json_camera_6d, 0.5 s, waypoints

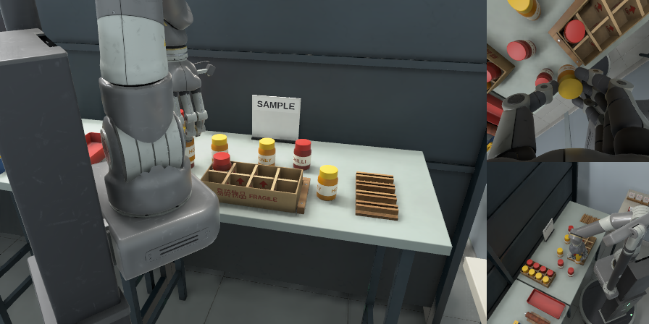R -154 -84 1013, 3 90 43, 50 35 -79, 39, tips 0 -28 175, 30 20 176, 0 35 179, -30 20 176. Camera 591, -1 -88 -48
{"arm": {"position": [-0.154, -0.084, 1.013], "rotation": [0.864, -0.242, 0.441, 0.502, 0.355, -0.789], "gripper": 0.039, "thumb": [0.000, -0.028, 0.175], "index": [0.030, 0.020, 0.176], "middle": [0.000, 0.035, 0.179], "ring": [-0.030, 0.020, 0.176]}}

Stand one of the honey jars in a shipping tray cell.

{"arm": {"position": [-0.080, -0.054, 1.004], "rotation": [0.864, -0.250, 0.437, 0.501, 0.339, -0.796], "gripper": 0.025, "thumb": [0.000, -0.017, 0.171], "index": [0.030, 0.020, 0.175], "middle": [0.000, 0.018, 0.175], "ring": [-0.030, 0.020, 0.176]}}
